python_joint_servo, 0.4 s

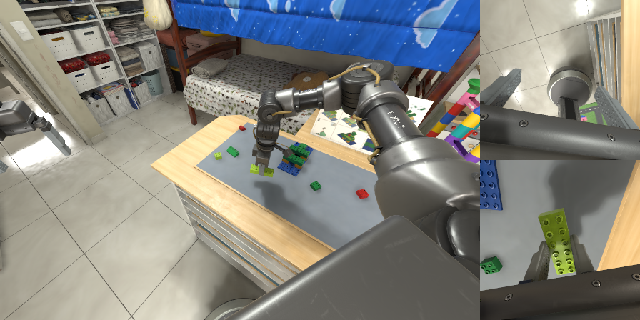R joints 96 41 -116 95 -67 2 96, 532 -336 86, 0 0 -100, -74 67 0, 30. L joints 129 20 -129 80 -74 40 143, 591 259 360, 0 0 -100, 0 -100 0, 110. Torso joints 738. Base. Head -26 46. Camera 123 -35 655, 63 -30 -72, -44 -90 0
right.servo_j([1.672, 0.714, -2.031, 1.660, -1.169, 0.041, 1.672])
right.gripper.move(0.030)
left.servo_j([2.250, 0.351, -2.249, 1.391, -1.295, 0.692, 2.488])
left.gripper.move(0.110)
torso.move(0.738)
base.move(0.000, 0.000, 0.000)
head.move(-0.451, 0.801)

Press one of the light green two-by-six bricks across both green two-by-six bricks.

right.servo_j([1.778, 0.848, -2.210, 1.453, -1.105, 0.190, 0.636])
right.gripper.move(0.018)
left.servo_j([2.251, 0.349, -2.249, 1.389, -1.297, 0.694, 2.486])
